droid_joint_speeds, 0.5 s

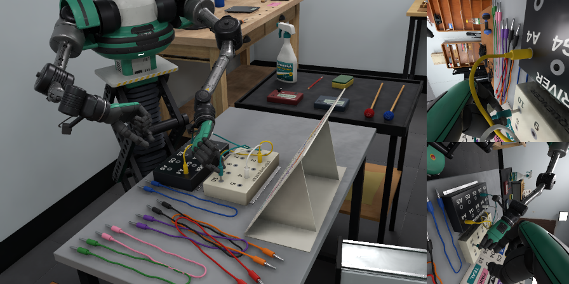R joints 58 35 -24 55 97 -96 -137, 601 -259 1016, 56 43 -71, -61 79 0, 8, tips 15 30 124, 16 63 125, 6 44 74, -10 40 66, -21 39 60. L joints 79 6 -107 61 16 -28 21, 661 -78 890, 74 21 -63, -29 96 -2, 1, tips 16 -36 124, 16 -59 125, 6 -45 62, -10 -42 56, -22 -42 51. Torso joints 313. Base. Camera 1606 -675 1550, -76 47 -46, 55 83 -7

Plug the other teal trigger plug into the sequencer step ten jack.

[0.00, 0.00, 0.00, 0.00, 0.00, 0.00, 0.00, 0.92, 0.000, 0.000, 0.000, 0.000, 0.000, 0.000, 0.000, 0.000, 0.000, 0.000, 0.000, 0.000, 0.000, 0.000, 0.000, -0.03, -0.02, 0.01, -0.04, -0.04, 0.02, 0.01, 1.00, 0.000, 0.000, 0.000, 0.000, 0.000, 0.000, 0.000, 0.000, 0.000, 0.000, 0.000, 0.000, 0.000, 0.000, 0.000, 0.000, 0.000, 0.000, 0.000]
